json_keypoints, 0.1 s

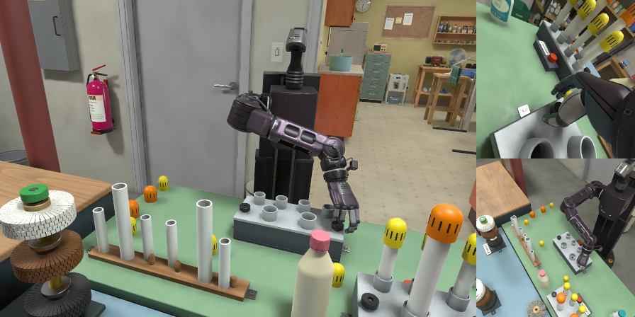R 531 121 979, 0 0 -100, 95 32 0, 39, tips 12 14 105, 20 65 105, 5 66 105, -8 33 56, -18 33 50. Base. Camera 1281 -122 1451, -93 -6 -37, -8 100 3
{"arm": {"points": [530.7, 121.2, 1099.1, 503.3, 111.6, 979.0, 559.3, 130.7, 979.2], "thumb": [12.3, 13.8, 104.5], "index": [19.6, 65.5, 105.4], "middle": [5.2, 65.7, 105.2], "ring": [-8.3, 33.4, 55.8], "little": [-18.2, 33.0, 49.7]}, "base": [0.0, 0.0, 0.000]}

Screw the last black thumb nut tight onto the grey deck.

{"arm": {"points": [534.6, 104.2, 1101.0, 507.3, 92.8, 981.0, 562.6, 115.8, 981.1], "thumb": [12.2, 13.4, 104.6], "index": [19.5, 65.8, 105.4], "middle": [5.2, 66.0, 105.1], "ring": [-8.4, 33.5, 55.4], "little": [-17.7, 33.0, 49.0]}, "base": [-0.1, 0.0, 0.000]}
